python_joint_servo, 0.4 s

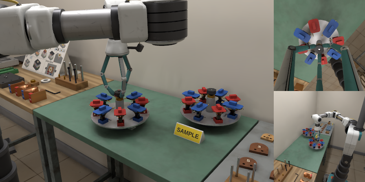R joints 98 51 -94 114 -88 89 54, 437 -152 131, -1 0 -100, -99 -15 1, 29, tips 0 -21 198, 19 9 199, -18 11 199. Torso joints 326. Base. Camera -133 -880 496, 63 69 -36, 73 -68 -3
arm.servo_j([1.702, 0.882, -1.639, 1.987, -1.531, 1.551, 0.947])
arm.gripper.move(0.029)
arm.move_thumb(0.000, -0.021, 0.198)
arm.move_index(0.019, 0.009, 0.199)
arm.move_middle(-0.018, 0.011, 0.199)
torso.move(0.326)
base.move(0.000, 0.000, 0.000)

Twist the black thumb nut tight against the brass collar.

arm.servo_j([1.715, 0.885, -1.652, 1.986, -1.521, 1.541, 2.036])
arm.gripper.move(0.014)
arm.move_thumb(0.000, -0.014, 0.196)
arm.move_index(0.006, 0.006, 0.195)
arm.move_middle(-0.007, 0.004, 0.195)
torso.move(0.324)
